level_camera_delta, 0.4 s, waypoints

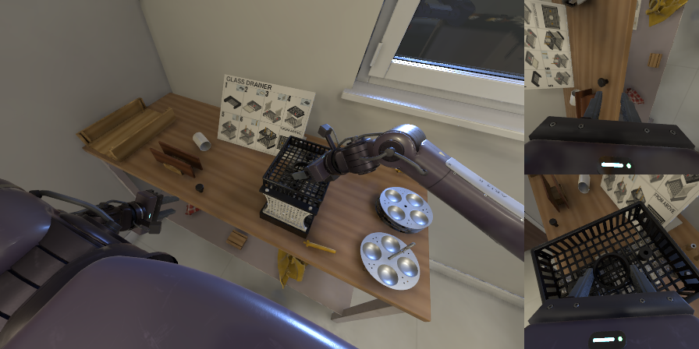R 136 473 406, -40 78 48, 76 0 65, 66. L -288 550 323, 32 71 63, -32 71 -63, 34. Base. Head 27 50. Camera 666, 0 77 63, 100 0 0

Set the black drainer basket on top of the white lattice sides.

R499501500501500500520 L499501500500501501500 B500500500
